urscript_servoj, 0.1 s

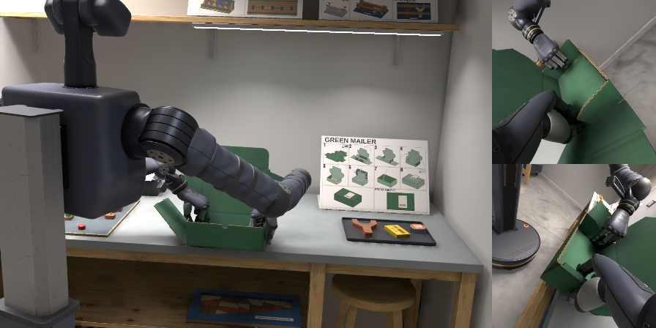R joints 50 29 -42 53 84 -92 -96, 564 -236 885, -1 -1 -100, -29 96 0, 7, tips 17 27 125, 21 48 120, 6 51 118, -11 48 61, -23 46 56. L joints 55 24 -75 86 62 -49 -15, 536 -15 888, 8 3 -100, -34 94 0, 0, tips 16 -38 124, 24 -50 126, 5 -51 124, -10 -44 56, -22 -42 50. Torso joints 787. Base. Camera -881 -865 1504, 88 42 -23, 44 -90 3
servoj([0.8685, 0.5033, -0.7322, 0.9336, 1.4740, -1.6111, -1.6782]) # right
rq_move(236) # right
set_thumb([0.017, 0.027, 0.125]) # right
set_index([0.021, 0.048, 0.120]) # right
set_middle([0.006, 0.051, 0.118]) # right
set_ring([-0.011, 0.048, 0.061]) # right
set_little([-0.023, 0.046, 0.056]) # right
servoj([0.9539, 0.4126, -1.3176, 1.4990, 1.0819, -0.8613, -0.2546]) # left
rq_move(255) # left
set_thumb([0.016, -0.038, 0.124]) # left
set_index([0.024, -0.050, 0.126]) # left
set_middle([0.005, -0.051, 0.124]) # left
set_ring([-0.010, -0.044, 0.056]) # left
set_little([-0.022, -0.042, 0.050]) # left
set_torso([0.787])
set_base([0.000, 0.000, 0.0000])

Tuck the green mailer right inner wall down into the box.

servoj([0.8633, 0.4960, -0.7152, 0.9063, 1.4933, -1.5955, -1.6773]) # right
rq_move(255) # right
set_thumb([0.017, 0.075, 0.100]) # right
set_index([0.021, 0.047, 0.119]) # right
set_ring([-0.011, 0.046, 0.061]) # right
set_little([-0.022, 0.043, 0.054]) # right
servoj([0.9463, 0.4105, -1.3218, 1.4884, 1.0838, -0.8550, -0.2606]) # left
set_thumb([0.022, -0.056, 0.118]) # left
set_index([0.023, -0.047, 0.124]) # left
set_middle([0.005, -0.044, 0.121]) # left
set_ring([-0.010, -0.043, 0.056]) # left
set_base([0.000, 0.000, 0.0004])
